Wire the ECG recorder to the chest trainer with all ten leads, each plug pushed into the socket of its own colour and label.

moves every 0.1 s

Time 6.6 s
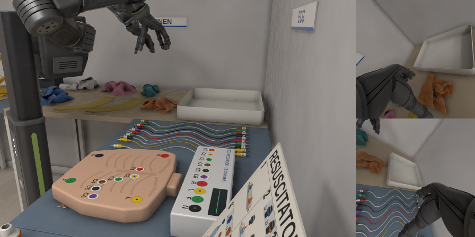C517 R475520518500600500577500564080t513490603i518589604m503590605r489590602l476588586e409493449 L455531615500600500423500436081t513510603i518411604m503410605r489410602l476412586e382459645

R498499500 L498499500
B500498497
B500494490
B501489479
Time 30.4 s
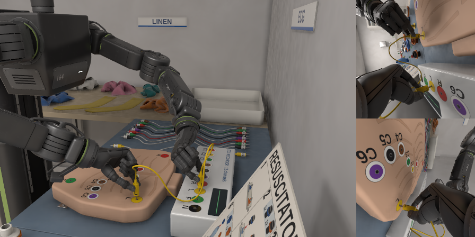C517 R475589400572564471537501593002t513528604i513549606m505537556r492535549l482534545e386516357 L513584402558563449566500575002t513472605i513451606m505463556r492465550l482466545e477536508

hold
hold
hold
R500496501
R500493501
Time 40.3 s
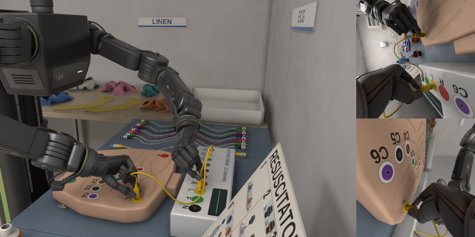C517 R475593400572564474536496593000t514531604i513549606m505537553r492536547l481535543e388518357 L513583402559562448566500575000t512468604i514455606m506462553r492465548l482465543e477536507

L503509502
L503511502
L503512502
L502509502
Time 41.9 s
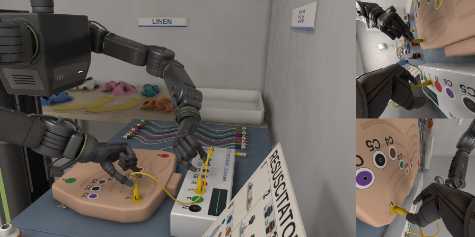C517 R475584403572565474537496593015t513519604i512560606m505536556r492535550l482535545e384516357 L514579412558563449569495572020t513483605i513438605m506464562r491466554l482467548e482531518

R512465536502498509500m500500505r500499504l501499504 L522482566520522489500l500500501
R510470542504498513500m500500504r500499504l500500503 L525485567522524488500l500500501
R508476547505497516500m500500502r500500502 L526487568523525488500
R507480551505497517500m500500502e553488502 L527489567524525488500
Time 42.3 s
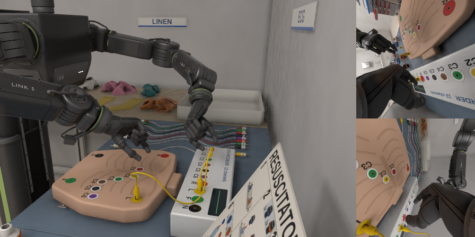C517 R478574416564573477536497593019t513517604i512562606m505536561r492534555l482533549e393513357 L521575433554568450582471550019t513483605i513438605m506464562r491466555l482467550e486525530

R506483554505497518500m500501501r500500501l500500501 L527492567525525488500
R505487557505498519500 L528494566525525488500
R504489560506498520500 L528495565525526488500
R502492562506498520500 L527497564525526488500e502477505
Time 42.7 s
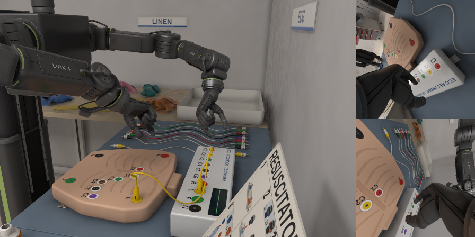C517 R480570433548586483534500594019t513517604i512562606m505537562r492534556l482533550e413508360 L530573454550574455586451515019t513483605i513438605m506464562r491466555l482467550e487518536

R501494564506498520500 L526499562525526488500
R499496562506497519500 L524500558524524488500
R498497552505498516500 L520500547520520490500
R497499538504498512500 L514500534515514493500e499470492
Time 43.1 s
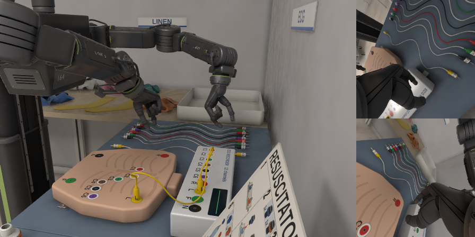C517 R480569453528595489531501595019t513517604i512562606m505537562r492534556l482533550e433503370 L537573473549578461578441479019t513483605i513438605m506464562r491466555l482467550e487512538

R498499522 L507500520509508496500
hold
hold
hold
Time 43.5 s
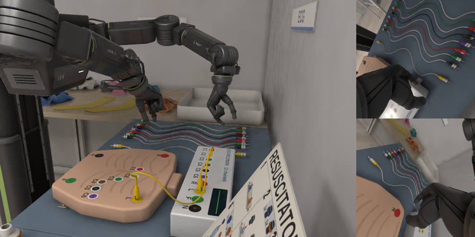C517 R479569458523597491530501595019t513517604i512562606m505537562r492534556l482533550e438502374 L539573477549579464574440469019t513483605i513438605m506464562r491466555l482467550e487505537

R499500501500500500500
hold
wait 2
R498501500
L498499501
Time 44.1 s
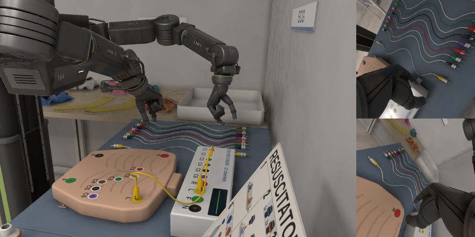C517 R479569458523597492530501595019t513517604i512562606m505537562r492534556l482533550e437502374 L539573478549580464574440469019t513483605i513438605m506464562r491466555l482467550e487505537

hold
hold
hold
B500504500
B499516498
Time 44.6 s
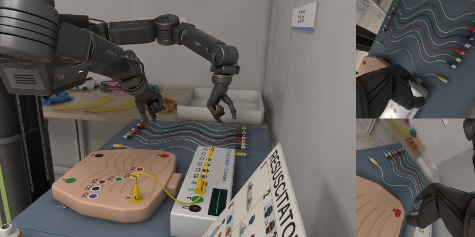C517 R479569458523597492530501595019t513517604i512562606m505537562r492534556l482533550e438502374 L539573478549580464574441469019t513483605i513438605m506464562r491466555l482467550e487505537

B499528497
B499532497
B500523498
hold
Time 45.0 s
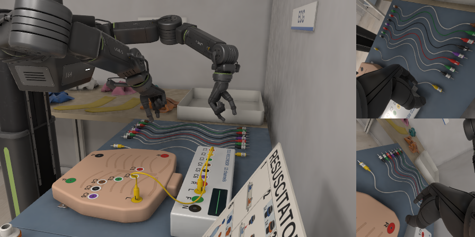C517 R481569471522597491531502595019t513517604i512562606m505537562r492534556l482533550e439502385 L541573490548579463574440469019t513483605i513438605m506464562r491466555l482467550e489505548

hold
hold
hold
hold
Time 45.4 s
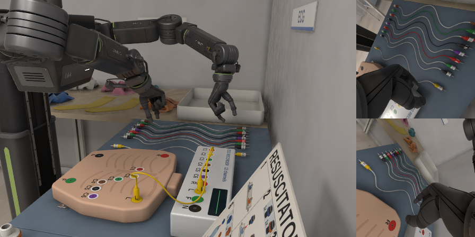C517 R480569468523597492531501595019t513517604i512562606m505537562r492534556l482533550e438502385 L541573487549580464574441468019t513483605i513438605m506464562r491466555l482467550e490505548

hold
hold
hold
hold
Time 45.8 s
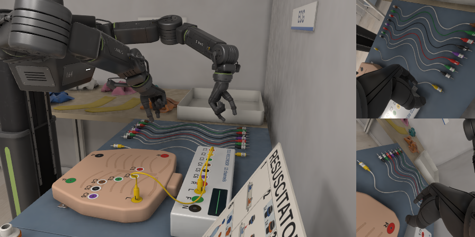C517 R481569469522597491531501595019t513517604i512562606m505537562r492534556l482533550e438502385 L541573488548580464574440468019t513483605i513438605m506464562r491466555l482467550e489505548

hold
hold
hold
R502500508500500502500 L504500506502503499500
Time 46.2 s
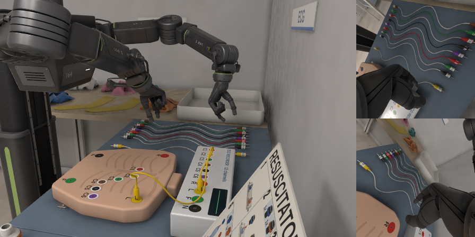C517 R481569469523597491531501595019t513517604i512562606m505537562r492534556l482533550e438502385 L541573488548580464574441468019t513483605i513438605m506464562r491466555l482467550e489505548

R504500516501500505500 L509501513506506497500
R502501533503499511500 L515503525512512494500
R499503549505498516500 L519504537518518490500
R494506563506498520500 L520506544522523488500
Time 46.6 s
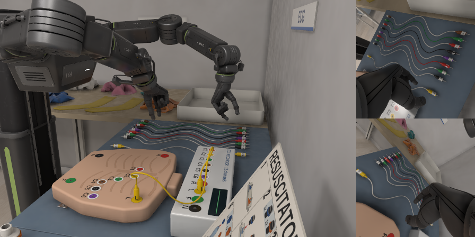C517 R481570477513599494530502595019t513517604i512562606m505537562r492534556l482533550e446502392 L545574495549581467566441454019t513483605i513438605m506464562r491466555l482467550e489504547

R490508570507498522500e544511552 L520508546524526487500
R486511572507498524500e541519555 L519510543526527486500
R484514572508498525500e536529555 L517512539527528485500
R481517570509497525500e529538552 L515514534527528485500
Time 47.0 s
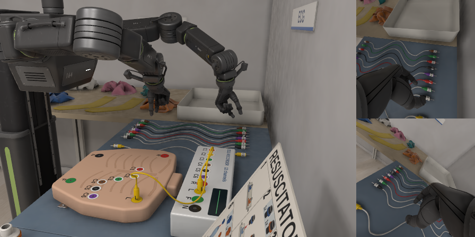C517 R477573500487599500527504596019t513517604i512562606m505537562r492534556l482533550e459507409 L552577509552581474540450423019t513483605i513438605m506464562r491466555l482467550e489502549

R478520569509497526500 L512516528527528485500
R475525565509497526500 L508520522527528486500e500506495
R472529561509498526500 L505523515527528486500e501515495
R470534554509498526500 L501527507526527486500e502525493
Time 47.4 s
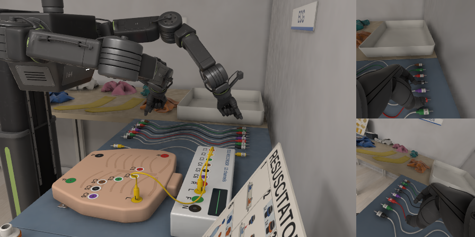C517 R468581521458591507523503597019t513517604i512562606m505537562r492534556l482533550e465522425 L556584517558580481506473404019t513483605i513438605m506464562r491466555l482467550e489503549

R469538545508498524500 L497529500524526486500e502528490
R472539533507498519500e491543525 L494531494519520489500e501532490
R478538522505499513500e487544523 L492530491512513493500e500533491
R485531512 L493525492507507496500e499529492
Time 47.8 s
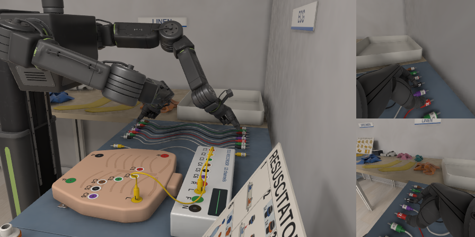C517 R459592534438577512520501598019t513517604i512562606m505537562r492534556l482533550e463539437 L555593517563576485480497402019t513483605i513438605m506464562r491466555l482467550e490512546

R491523506501500503500 L495518495
R495514501 L497511497
L497505499
hold
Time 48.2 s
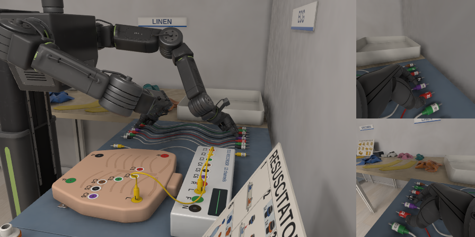C517 R457598535436576513520500598019t513517604i512562606m505537562r492534556l482533550e461545439 L554598516564576485477500403019t513483605i513438605m506464562r491466555l482467550e489517545

hold
L499499500
hold
hold
hold
R499499499 L499499499
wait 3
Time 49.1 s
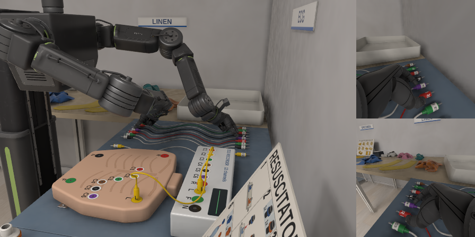C517 R457598535436576513520500598019t513517604i512562606m505537562r492534556l482533550e461545439 L554598516564575485478500403019t513483605i513438605m506464562r491466555l482467550e489517545

R493509500t499504500i500493499 L505508497500499500500t500495500i500505500e498515495
R488519500 L510517496e496527492
R488523500t500504500 L509522496500499500500t500495500e495533492
R493520500501500500500t500504500i500495500 L505519498t500495500i500505500e495528495
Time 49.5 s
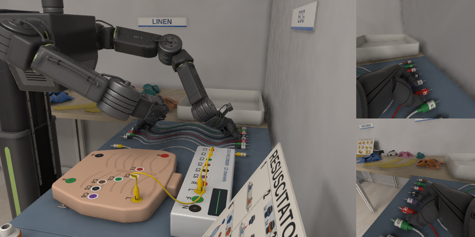C517 R454604535436576513520500598012t512521604i512556605m505537562r492534556l482533550e460548439 L557604515564576486479500402012t513478605i513443605m506464562r491466555l482467550e489523543

R496513500 L501512499t500496500i500505500
Rt500504500i500496500 Lt499496500
Ri501495500 Lt499495500i500505500
Rt499504500 Lt499495500i500505500
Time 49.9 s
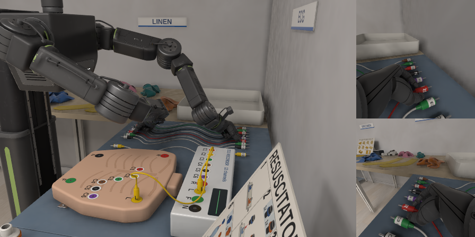C517 R454606535436575514520499598006t514524604i513551605m505537562r492534556l482533550e458550440 L557605514564575486479500402005t514474605i513448605m506464562r491466555l482467550e488527543

Rt499504500i501495500 Lt499494500i501505500
Rt498504500i500495500 Lt499494500i501506500
Rt498505500i500495500 Lt499492497i501508497
Rt498505498i500495498 Lt500485494i502515494m500500498r500500497l501500498
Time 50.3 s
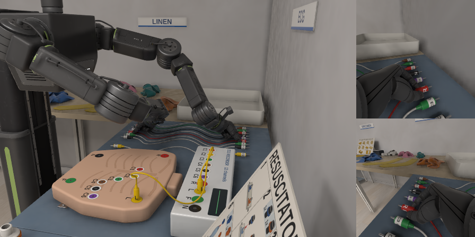C517 R454606535436575514520499598004t514526605i513548606m505537562r492534556l482533550e458550440 L557605515564575486479500402002t514472605i513451606m506464562r491466555l482467550e488527543

Rt500513496i502488495m500500498r500500498l501500498 Lt501478490i504520490m500500497
Rt501520492i504481491m500500497 L499501500
Rt500518493i503483492r500500497 Lt500481492i503518492m500500497r500500498l500500498
Rt500517494i503484493m500500497l500500498 Lt500483494i503516494m500500497r500500498
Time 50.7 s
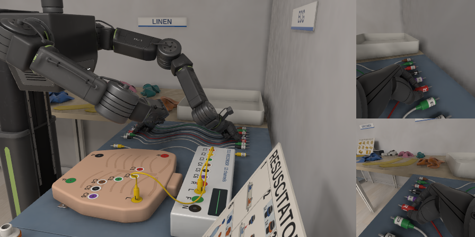C517 R454606535436575514520499598001t515528604i515547605m505537559r492534553l483533548e458550440 L557606515564575486479500402000t514470604i517451605m506463558r492466552l482467547e488527543

R499500499t500515495i503485494r500500498 L499500500t500484494i502515494r500500498l500500498
R499499500t499513496i500486494m500500497r500500498l500500498 L499499500t500485495m500500497r500500498l500499498
R499495500r500500498l500500498 L499495500t501487495i500515494r500500498
R499489500t500512496m500500497r500500498 L499489500i500514495m500500498r500500498l500499498
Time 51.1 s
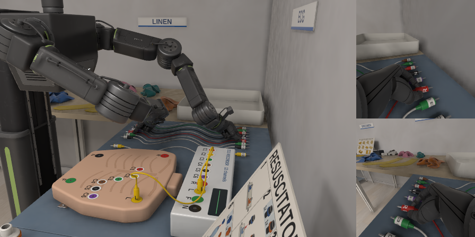C517 R454605535436575514520500598001t513528604i515548605m506537556r492534551l482533546e458550440 L557605515564575486479500402001t513470604i515451606m506463555r492466550l482466545e488527543

R500478498t501510497i500489496r500500498l500501498 L498477500500499500500t501489497i500512496m500500498r500499498
R500464494t502507499i499493498m500500498r500500498 L496463499t501493498i500508497m500499498
R505454484497501495500t502505499i499494498r500501499 L490454497497496505500t501494499i501506498m500499500
R514450470493503488500t502507498i500493497e517443468 L480451494492490512500i501507498r500499500e505459513
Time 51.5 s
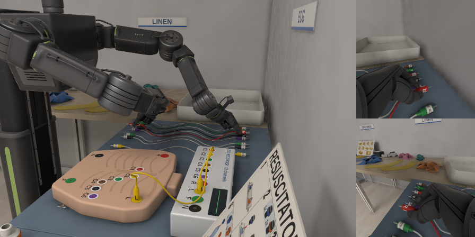C517 R455594533438577513521501598002t514527605i513548606m506537554r492534549l482534544e461544436 L556594514563577486481498402002t514471605i513450606m506463554r492465548l482466544e489520546

R521453456490505482500t501508497i501492497e515429461 L470455491488484519500t501491498i501508498e502456507
R526460445488506479500t501510497i502491497r499501499e507426457 L463463487486481523500t501490497i501509497e499457500
R528468438488506478500t501511497i502490497m500501499l500501499e498432455 L459470483485480525500t502489496i502511496m500500499r500499499e498462495
R530475433488506478500t501512497i502488496e489440454 L457477480485481525500t501488496i502513495e497468492
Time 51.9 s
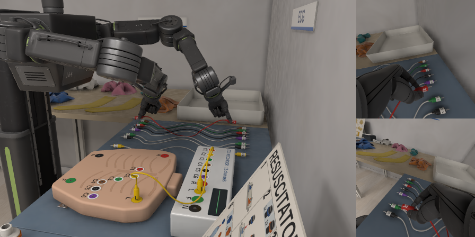C517 R465583515459591506528507596002t514528604i514548606m506538553r491535548l482535544e465521423 L544583510546587484504480402002t514471605i513450606m506462554r492464548l482466544e490506548

R531480431488505478500t501512496i502487495r500501499e483449455 L456482478485481524500i502513495l500499499e497474490
R531483430488505478500r500501499e478457456 L456486477486481523500t501487496e496477489
R531485429488505479500e474464457 L456488475486482523500e497483489
R531487428488505479500e471470458 L457490474486482522500e498490492
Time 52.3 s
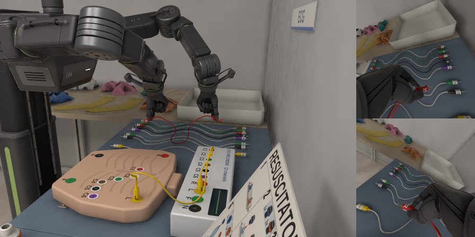C517 R476577492482598496536510593002t514528604i514548606m506538553r491536547l482535543e459505408 L530579502527593477530469410002t514471605i513451605m506462553r492464547l482465543e488497545

R531489427488506480500e468476460 L458491472486482522500e499497497
R531490428488506480500e467482462 L458492471486482522500e500501496
R531491428488506480500e466487464 L459493471487482522500e500503496
R531492428488505480500e465492466 L460494469486483522500e501507498
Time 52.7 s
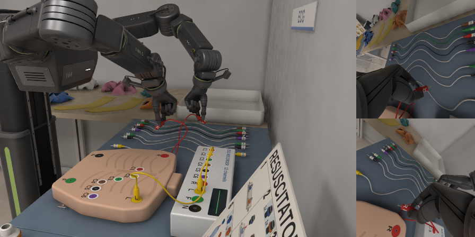C517 R488574469504599485545512589002t514528604i514548606m506538553r491536547l482535543e448498395 L517576492511594467554466423002t514471605i513451605m506462553r492464547l482465543e488496544

R531492427488505479500e465496468 L460495468486482523500e501511500
R531493427488506479500e465501470 L461496468486482523500e501511500
R531495427487506478500e466505473 L462496467486481523500e502513500
R531496427487506478500 L464497466485481523500e503518502
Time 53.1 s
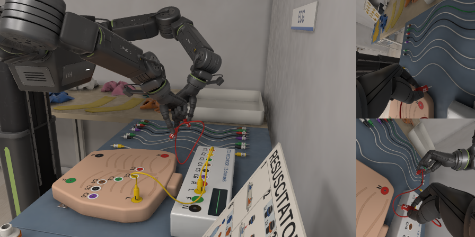C517 R499572446525593473553510584002t514528604i514548606m506538553r491536547l482535543e436498384 L504575481497588453575471441002t514471605i513451605m506462553r492464547l482465543e488498544

R530497428486506477500 L465499465484480524500e504525504
R530499429486507476500 L467501464483479525500e504530505
R528502433486507476500 L470505465483479526500e504538505
R526507439486507475500 L475510467483479526500
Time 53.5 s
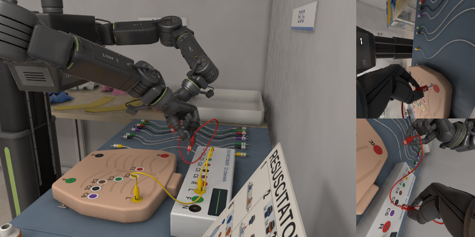C517 R510571423545579459561506579002t514528604i514548606m506538553r491536547l482535543e427503377 L494575469487576437592485464002t514471605i513451605m506462553r492464547l482465543e490506546

R521514451487506478500 L481517472486481523500
R514522465490505484500 L487525480489486517500
R508525479493503490500 L492527488493491511500
R503523489496502494500 L495524495496495506500
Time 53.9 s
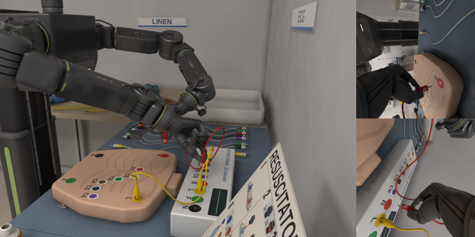C517 R515577412556566449566503575002t514528604i514548606m506538553r491536547l482535543e423512375 L490582462484566426598500479002t514471605i513451605m506462553r492464547l482465543e489519547

R500516496t502510497i501490496 L497517498t501491497i502509497
R499509499t501506499i500493498 L498510500t501494498i501506498l501501501
Rt501505499i500495498m500499501r500500501l500499501 Lt500494498m500500501r500501501
Rm500499502 Lm500500502r500501502l501501502
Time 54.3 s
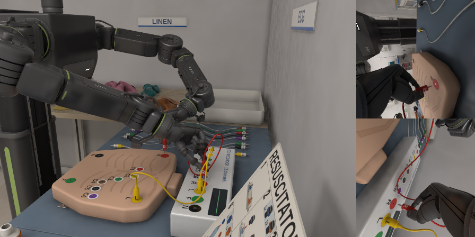C517 R515580411556564448566502575003t515527605i513548605m506537553r491536548l482535544e423516375 L489586461484565425598501480002t514471605i513450605m506462554r492465548l482466543e489523546

Rr500499502
Rm500500502l501500501
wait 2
R499499502 L499499502
L499499503
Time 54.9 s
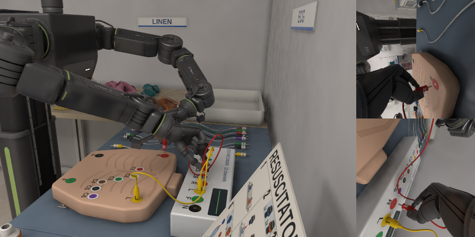C517 R515580411556564448566503575003t515527605i513548605m506537556r491535550l482534545e423516375 L489586461484565425598501480002t514471605i513450605m506462555r492465549l482466545e489523546

R500499503
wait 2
R499499501
hold
L499500501
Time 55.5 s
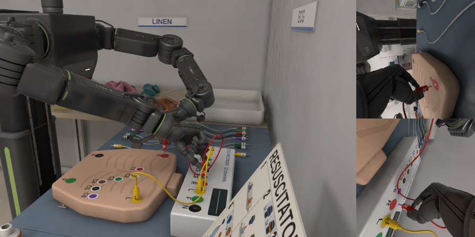C517 R515580411556564448566503575003t515527605i513548605m506537556r491535550l482534545e423516375 L489586462484565425598501480002t514471605i513450605m506462555r492465549l482466545e489523546

R497502500498500501500t499506498 L499503502499500499500
R496504499497500501500 L499505502498500499500
R497505499497500501500 L499506502498500499500
R498505500 L499505502
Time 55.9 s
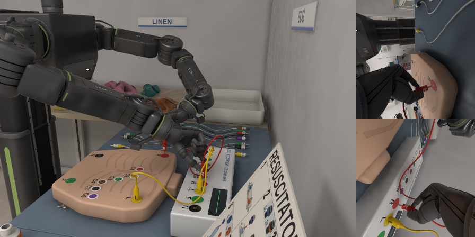C517 R515582411556563447566505575003t514527604i513548605m506537556r491535550l482534545e423516375 L489587462485564424598500480002t514471605i513450605m506462555r492465549l482466545e489524547

R499505501 L499504502
R499504501 L499504501
R499503501 L499504501
R499503501 L499503501
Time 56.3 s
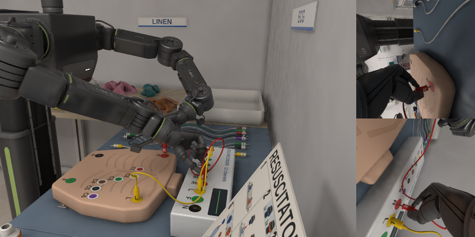C517 R514583411556563446566505575003t514527604i513548605m506537556r491535550l482534545e424517376 L489589462485564424598500480002t514471605i513450605m506462555r492465549l482466545e489525547

hold
hold
hold
Rt500507498i501492498l500499501 L499500501t501492498i501508498m500501501r500500501l500500501
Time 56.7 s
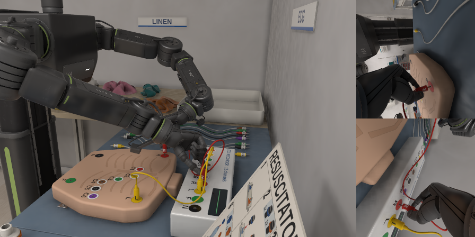C517 R514584411556563446566505575003t514527604i513548605m506537556r491535550l482534545e424518376 L489589462485564424598500480002t514471605i513450605m506462555r492465549l482466545e488526546

R499500501t501512497i502488496 L499501501t501487496i502513496r499500500
R499502500t501515495i503485494m500500499r500501499l500500499 L499502501t502484494i503516494m500500499r500499499l500500499
R499503500i503485494m500500498r500501498 L499504501r500499498
R499505500t501516494i503483493 L500505500t502481493i503519492m500500498
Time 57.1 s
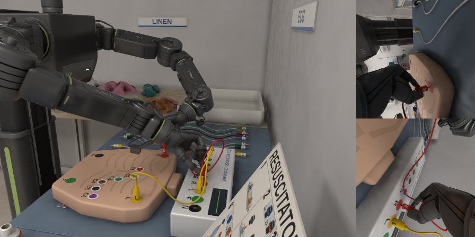C517 R514584411556563446566505575001t514528604i515548606m506537555r492536548l482534544e424518376 L489590462485563424598500480001t514470604i514451606m506463555r492464549l482466544e488526546

R499506499t502520493i503480491m500501498l500501499 L500506500t503479492i504522490m500499498r500500498l500499499
R499508499t503522491i503477489l500501499 L501507499t503476490i502526487l500499499
R499507499t505525489i504474486r500501499 L502506500t505474488i499529484
R499506499t506528487i506472485 Lt508471485i505530483
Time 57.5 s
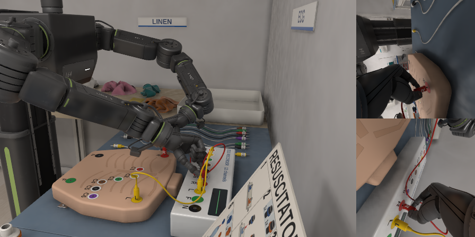C517 R514586411556563446566505575001t513528604i513547605m506538553r492536547l481535543e424519376 L490592462485563424598500480001t511470604i514451606m506462553r492464547l482465543e488527545

Rt506531485i507470482 L500503500t509469484i506531482
hold
Rt506530485
hold
hold
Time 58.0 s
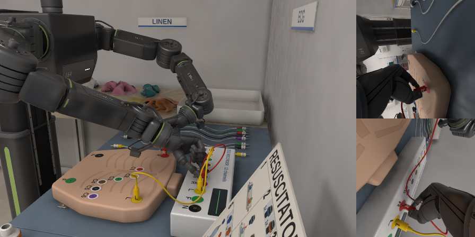C517 R514586411556563446566505575001t513529604i513548605m506538553r492537547l481535543e424519376 L490592462485563424598499480000t511469604i513451606m506462553r492464547l482465543e488527545

hold
L500502500
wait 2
Rt507532483i508468480 Lt510467481i508533480
Rt507534481i508466478 L499502500t510465479i508534478
R499504499i508466477 L499504500
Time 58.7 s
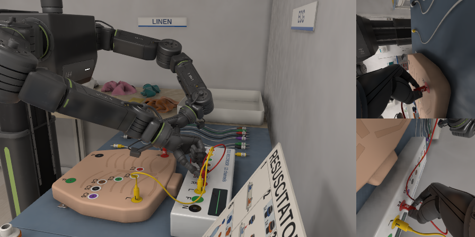C517 R514586411556563446566505575001t513529604i513548605m506538553r492537547l481535543e424519376 L490592462485563424598499480000t512469604i513451606m506462553r492464547l482465543e488528545

R499505499 L499505500
R499506499 L500506500
R499507498 L500507500
R499507498 L500507499
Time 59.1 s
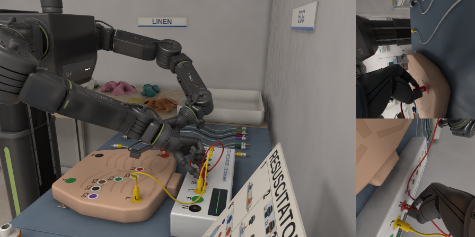C517 R514587411556563446566505575001t516529604i513547605m506538553r492537547l481535543e424520376 L490592462485563424598499480000t512469604i513451606m506462553r492464547l482465543e488528545

R499506499 L500507499
hold
Lt510466480
hold
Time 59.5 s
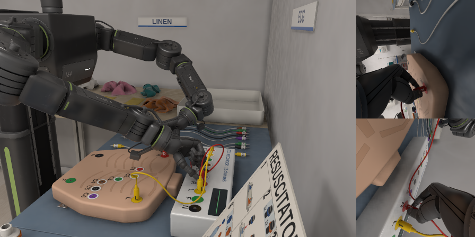C517 R514588410556563446566505575001t517530604i513548605m506538553r492537547l481535543e424521376 L490593462485563424598500480000t513469604i513451606m506462553r492464547l482465543e488529545

hold
hold
hold
Rt502533482
hold
